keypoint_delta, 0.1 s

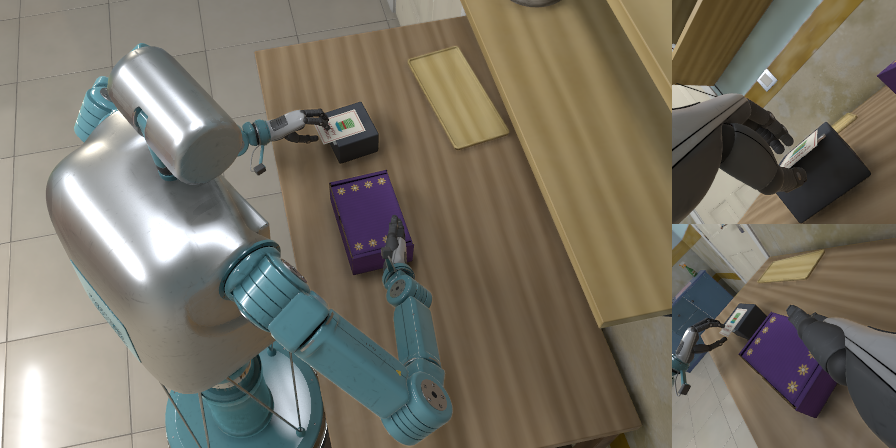R 13 1389 820, -77 34 53, 63 36 68, 30, tips 56 104 74, 27 143 97, 5 154 101. L -92 1458 1182, 69 67 27, -63 74 -23, 31, tips 15 -24 124, 21 -70 125, 4 -70 125. Base. Camera 1543, -3 85 53, 100 3 0

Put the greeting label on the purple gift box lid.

R500500500502501503497498497t501500500i500500500m500500500 L506501502504495503493507499t500496500i500505500m500505500 B500500500
